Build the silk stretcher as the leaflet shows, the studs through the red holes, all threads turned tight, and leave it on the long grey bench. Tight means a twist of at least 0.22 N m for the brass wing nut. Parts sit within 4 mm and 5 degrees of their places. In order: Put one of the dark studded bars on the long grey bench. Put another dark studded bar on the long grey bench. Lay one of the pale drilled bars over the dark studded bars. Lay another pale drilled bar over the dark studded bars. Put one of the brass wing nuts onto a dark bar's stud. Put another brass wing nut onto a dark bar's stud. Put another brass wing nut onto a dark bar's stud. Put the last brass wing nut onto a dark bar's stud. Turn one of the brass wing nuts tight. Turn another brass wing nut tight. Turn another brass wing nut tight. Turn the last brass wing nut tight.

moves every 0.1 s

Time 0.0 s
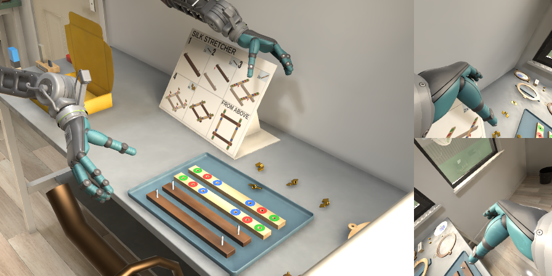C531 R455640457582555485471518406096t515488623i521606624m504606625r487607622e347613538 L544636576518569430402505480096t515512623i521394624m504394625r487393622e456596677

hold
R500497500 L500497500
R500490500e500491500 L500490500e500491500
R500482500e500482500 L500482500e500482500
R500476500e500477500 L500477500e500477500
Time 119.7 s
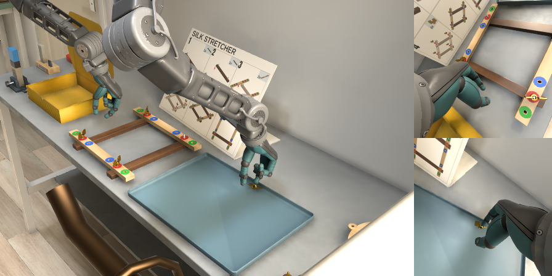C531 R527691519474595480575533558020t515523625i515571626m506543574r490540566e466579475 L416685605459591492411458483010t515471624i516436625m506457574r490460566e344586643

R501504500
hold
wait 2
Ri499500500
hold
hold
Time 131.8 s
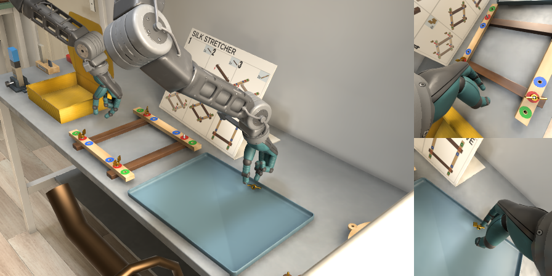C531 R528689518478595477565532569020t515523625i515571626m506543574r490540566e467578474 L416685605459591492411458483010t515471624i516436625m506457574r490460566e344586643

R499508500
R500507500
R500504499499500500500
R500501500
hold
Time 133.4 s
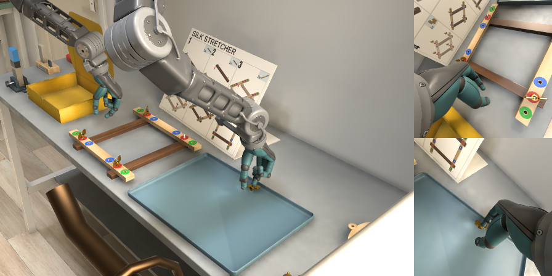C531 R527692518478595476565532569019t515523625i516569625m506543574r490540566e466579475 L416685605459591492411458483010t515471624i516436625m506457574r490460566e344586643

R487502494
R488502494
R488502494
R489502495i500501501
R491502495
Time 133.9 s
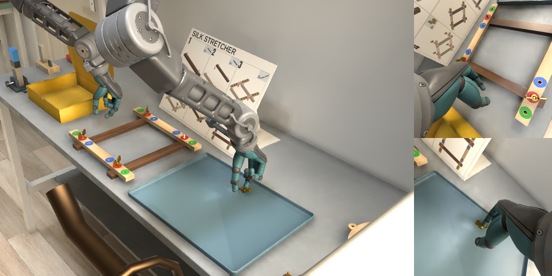C531 R521692515479595476565532569019t515523625i515570625m506543574r490540566e463576473 L416685605459591492411458483010t515471624i516436625m506457574r490460566e344586643

R492502496i500501501
R493502496
hold
Ri501501500
R497503499
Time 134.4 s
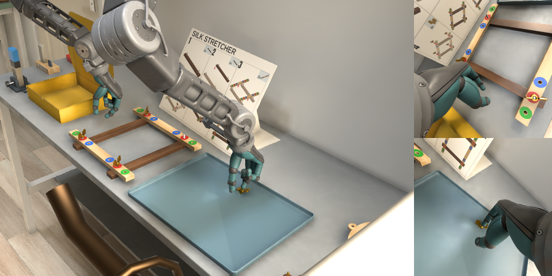C531 R519692514479595476565532569020t515523625i515571626m506543574r490540566e462575473 L416685605459591492411458483010t515471624i516436625m506457574r490460566e344586643

hold
hold
R499494500500500501500
R499488499500500503500
R502489500501499508500i500499500
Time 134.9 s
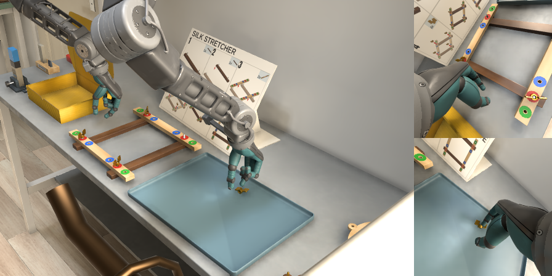C531 R518690514477594476564533569020t515523625i515572626m506543574r490540566e462573472 L415685605458591492411458483010t515471624i516436625m506457574r490460566e344586643

R504493501502498514500
R507495502502497517500
R506496503503495518500
R505497504505493512500
R504497504507491503500
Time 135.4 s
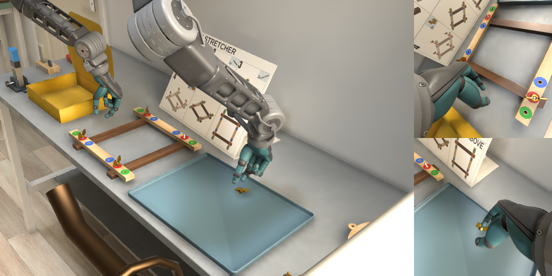C531 R520686515455587479547543577020t515523625i516571625m506543574r490540566e479572471 L416685605459591492411458483010t515471624i516436625m506457574r490460566e344586643

R501497504510490493500
R500497503512490485500
R499498502512491479500
R499499501512492477500
R499502500511493480500
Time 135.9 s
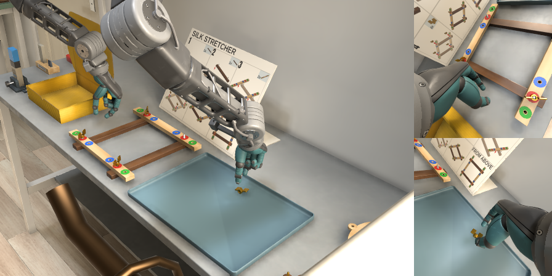C531 R521686517487599493542512590020t515523625i516571625m506543574r490540566e467571470 L416685605458591492411458483010t515471624i516436625m506457574r490460566e344586643

R500504499509495484500
R501507500505497490500
R500508500
R501505500
R500502500500500500500
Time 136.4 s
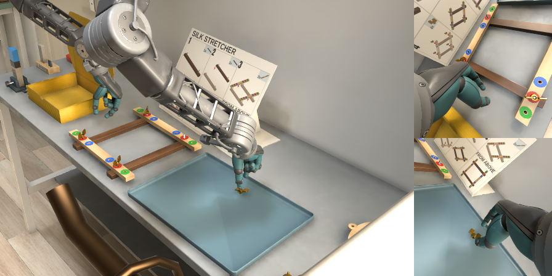C531 R522689517499600499539501592020t515523625i516571625m506543574r490540566e457577474 L416685605459591492411458483010t515471624i516436625m506457574r490460566e344586643

hold
hold
Rt500495500i499506500
Rt500494500
Ri500505500
Ri500502500
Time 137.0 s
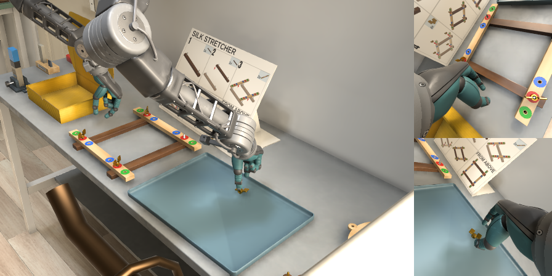C531 R522689517499600499539501592028t515517625i515577626m506543574r490540566e457577474 L416685605459591492411458483010t515471624i516436625m506457574r490460566e344586643

hold
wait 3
R500493500t500498500i500501500
R500485500
R500482500t500499500
R500484500
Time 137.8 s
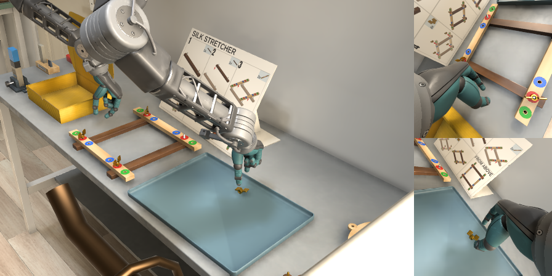C531 R522685517499600499539501592030t515515625i515578625m506543574r490540566e457573472 L416685605459591492411458483010t515471624i516436625m506457574r490460566e344586643

R500490500
hold
hold
hold
R500493500t500506500i500495500
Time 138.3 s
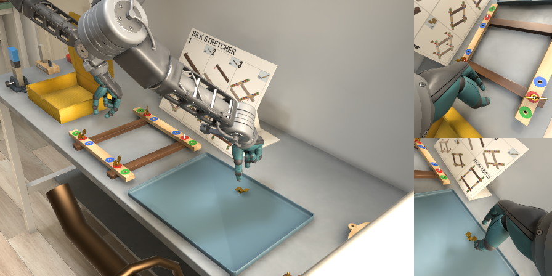C531 R522681517499600499539501592030t515516625i515578625m506543574r490540566e456571471 L416685605459591492411458483010t515471624i516436625m506457574r490460566e344586643

R500488500498499501500
R500497498491497503500t500505500i500495500
R502510498485495505500t500503499i500496499
R503519498482494506500t500505499i500494499m500500497r500500498
R502521497482495506500t500502500i500498500m500500499r500500499
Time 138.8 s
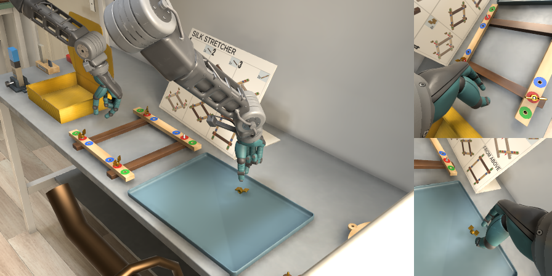C531 R522684515492597477531524592018t515524624i515569625m507543573r490540565e469566467 L416685605459591492411458483010t515471624i516436625m506457574r490460566e344586643

R501518497488497504500t500503500i500497500m500500498r500500498
R500513498494499502500t500499500i500502500m500500502r500500501
R499507499
hold
Rr500500501
R500500501
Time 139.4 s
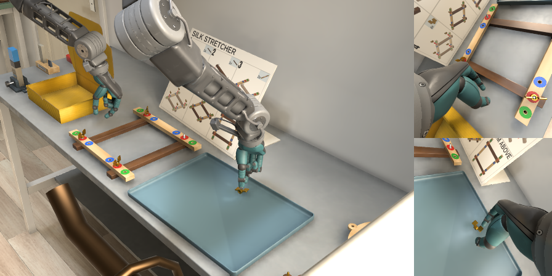C531 R522689514490595469529532590019t515523624i515571625m507543574r490540566e473571470 L416685605459591492411458483010t515471624i516436625m506457574r490460566e344586643

R500501501
R499503500
R498505499500499500500
R498507499
R499508499
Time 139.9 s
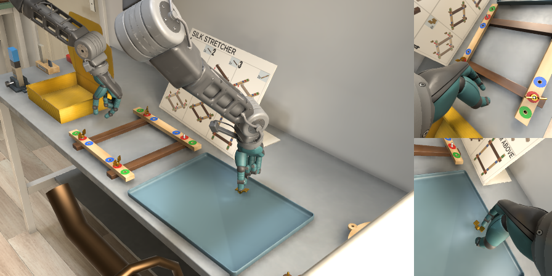C531 R522691514490595469528532590019t515523624i515571625m507543574r490540566e473572471 L416685605459591492411458483010t515471624i516436625m506457574r490460566e344586643

R499507500500500499500
R500506500
hold
hold
R500500500i500500501
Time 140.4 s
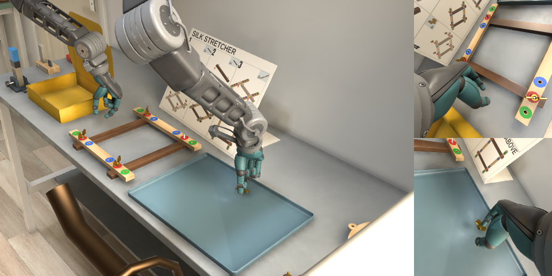C531 R522693514491595469528532590019t515523624i515571625m507543574r490540566e473573472 L416685605459591492411458483010t515471624i516436625m506457574r490460566e344586643

hold
Ri500499500
hold
hold
hold
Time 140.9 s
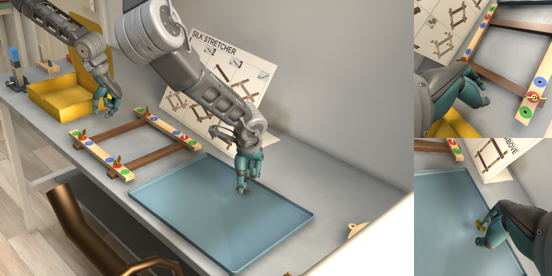C531 R522693514491595469528532590019t515523624i515571625m507543574r490540566e473574472 L416685605459591492411458483010t515471624i516436625m506457574r490460566e344586643

hold
hold
R500501500
R500502500
R499502501
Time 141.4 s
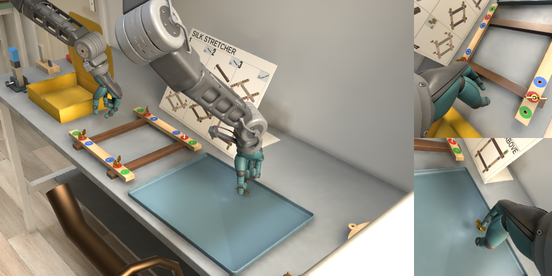C531 R522693514491595469528532590019t515523624i515571625m507543574r490540566e473574472 L416685605459591492411458483010t515471624i516436625m506457574r490460566e344586643

R494501503
R490501506
R488502508
R489502508
R490501506
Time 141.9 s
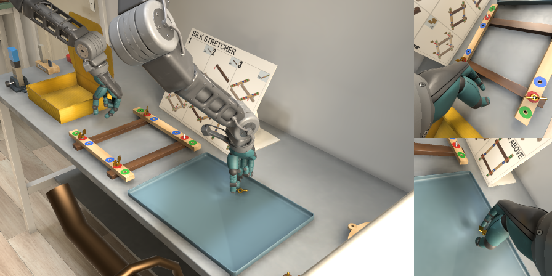C531 R517694518491595469528532590019t515523624i515571625m507543574r490540566e470575472 L416685605459591492411458483010t515471624i516436625m506457574r490460566e344586643

R491501505
R492502505
R493502505
R495502504
R496502502i500502501
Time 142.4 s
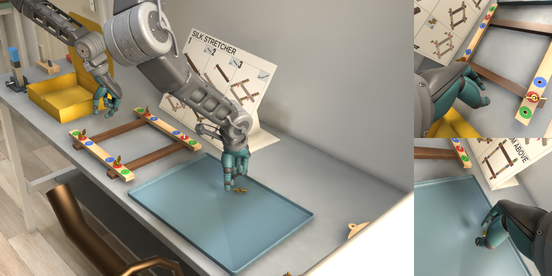C531 R514695520491595469528532590018t515523624i515568625m507543574r490540566e467576473 L416685605459591492411458483010t515471624i516436625m506457574r490460566e344586643

R497501501
hold
Ri499504501
hold
Ri499505500
hold
Ri500505500
Ri500505501
R500499500
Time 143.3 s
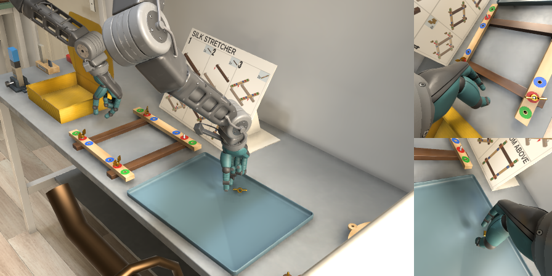C531 R513695520491595469528532590018t515523624i515570625m507543574r490540566e467576473 L416685605459591492411458483010t515471624i516436625m506457574r490460566e344586643

R500494500i499505501
R501490500500501501500
R503489499503503503500i500499500
R504491500507506505500i500497500
R504494499510509507500
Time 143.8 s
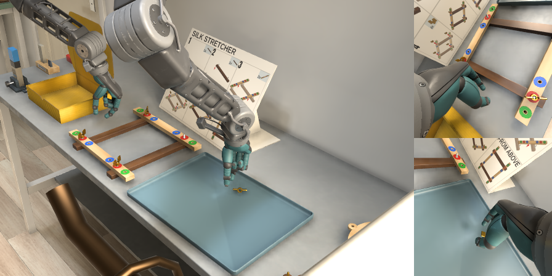C531 R514690520486596474531529591020t515523624i515573626m507543574r490540566e469572471 L416685605459591492411458483010t515471624i516436625m506457574r490460566e344586643

R504497499513511508500
R505498498515513508500
R505498499516515508500
R505499499518515508500
R505500499518514507500
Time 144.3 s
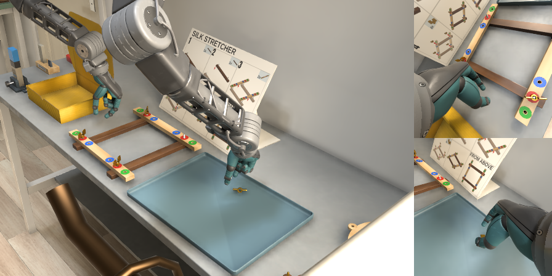C531 R515689521469595506550510586019t515523624i515572626m507543574r490540566e466575473 L416685605459591492411458483010t515471624i516436625m506457574r490460566e344586643

R504502500514511505500
R502505500510508504500
R501508500505505502500
R501508500502502501500
R500505500
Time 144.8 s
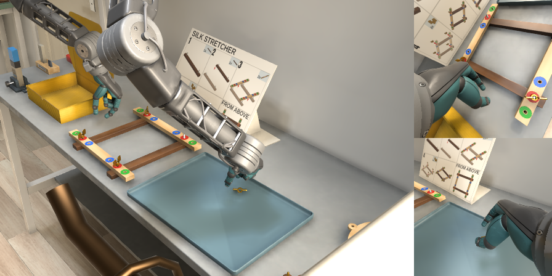C531 R516692521466590526560500580019t515523624i515572626m507543574r490540566e462583479 L416685605459591492411458483010t515471624i516436625m506457574r490460566e344586643

hold
hold
hold
Rt500494501i500505500
Rt500493501
Rt500494500
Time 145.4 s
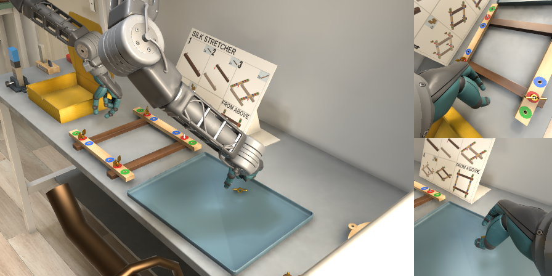C531 R516692521466590526560500580026t515519625i515575626m507543574r490540566e462583479 L416685605459591492411458483010t515471624i516436625m506457574r490460566e344586643

hold
hold
hold
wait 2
R500493500t500499500i500502499
R500486500
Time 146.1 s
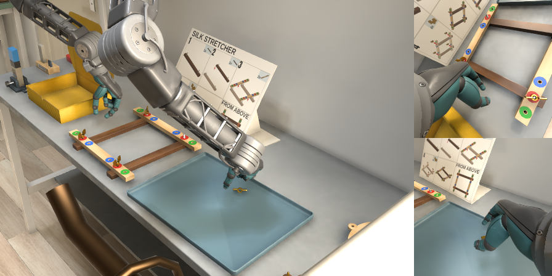C531 R516691522466590526560500580029t515516624i515577626m507543574r490540566e462583478 L416685605459591492411458483010t515471624i516436625m506457574r490460566e344586643

R500482499i500501500
R500483500
R500490500
hold
R500500501
hold
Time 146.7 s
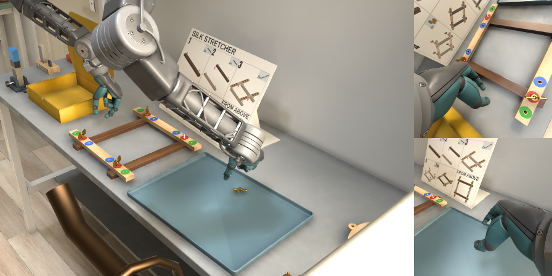C531 R516685521466590526560500580031t515515624i515578626m507543574r490540566e461578475 L416685605459591492411458483010t515471624i516436625m506457574r490460566e344586643

R500498500
R500492500
R500487500499501498500
R500488500499506493500
R499492499498511487500
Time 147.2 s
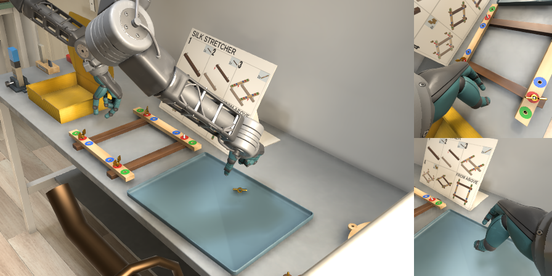C531 R517681521469592525561499579031t515515624i515578626m507543574r490540566e457575473 L416685605459591492411458483010t515471624i516436625m506457574r490460566e344586643

R497497500495516481500
R498498500492520476500
R498499501489521475500
R499500501486521477500e442510544
R500501502483519480500
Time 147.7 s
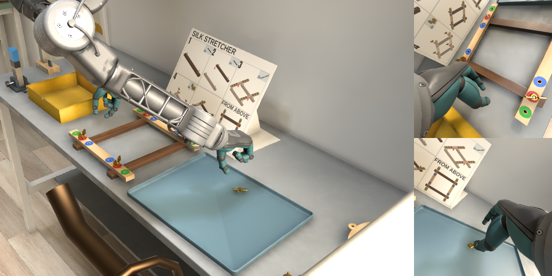C531 R518679521517598512581480555031t515515624i515578626m507543574r490540566e427577488 L415685605458591492411458483010t515471624i516436625m506457574r490460566e344586643

R501501503482517484500
R503500504482516489500e495500506
R503500503483515493500e514497483
R503500499482515496500e517503486
R502502503482516497500e511514503
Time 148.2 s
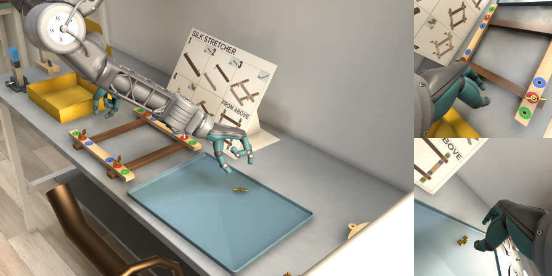C531 R519679521533592476590478538031t515515624i515578626m507543574r490540566e424580493 L416685604459591492411458483010t515471624i516436625m506457574r490460566e344586643

R503502504479518499500e513522512
R505502502477521502500e521529517
R507502502476524505500e530534521
R507503502476525508500e538538527
R506504502480523508500e537533527
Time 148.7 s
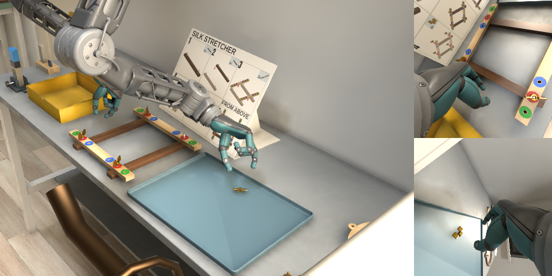C531 R521680520509571430600493506031t515515624i515578626m507543574r490540566e436595502 L416685605459591492411458483010t515471624i516436625m506457574r490460566e344586643

R505505501485518506500e533525523
R503507500491511504500e522515516
R502509500
R500507499
R500503499
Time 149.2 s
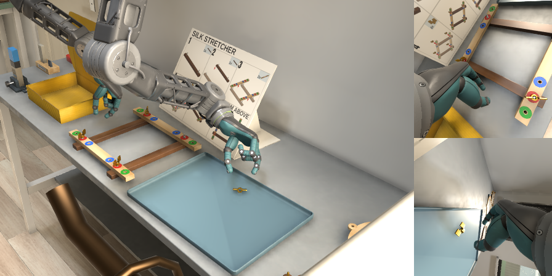C531 R522683520492560420599499489031t515515624i515578626m507543574r490540566e446603510 L416685605459591492411458483010t515471624i516436625m506457574r490460566e344586643

hold
hold
R499507500t500501500i500499500
R498514500
R498519501e511504502
